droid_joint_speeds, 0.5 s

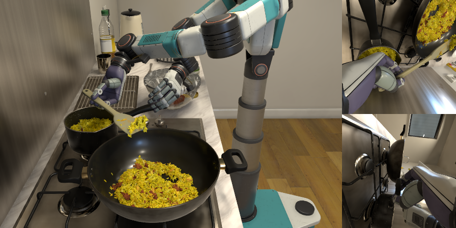R joints 56 -9 -92 82 -4 -32 4, 420 372 1035, 77 37 -52, -31 93 21, 20, tips 15 31 122, 21 66 123, 4 67 123, -12 63 120, -28 66 108. L joints 77 56 -93 93 -154 88 105, 581 475 1110, 52 85 6, -1 -6 100, 3, tips 15 -39 122, 23 -58 122, 7 -55 123, -8 -29 64, -17 -31 56. Torso joints 544. Camera 373 1307 1514, -1 -88 -48, -100 1 0

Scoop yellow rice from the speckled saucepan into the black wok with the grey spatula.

[0.00, 0.00, 0.00, 0.00, 0.00, 0.00, 0.00, 0.94, 0.000, 0.000, 0.000, 0.000, 0.000, 0.000, 0.000, 0.000, 0.000, 0.000, 0.000, 0.000, 0.000, 0.000, 0.000, -0.02, 0.32, 0.20, 0.19, 0.11, -0.26, 0.28, 1.00, 0.000, 0.000, 0.000, 0.000, 0.000, 0.000, 0.000, 0.000, 0.000, 0.000, 0.000, 0.000, 0.000, 0.000, 0.000, 0.000]
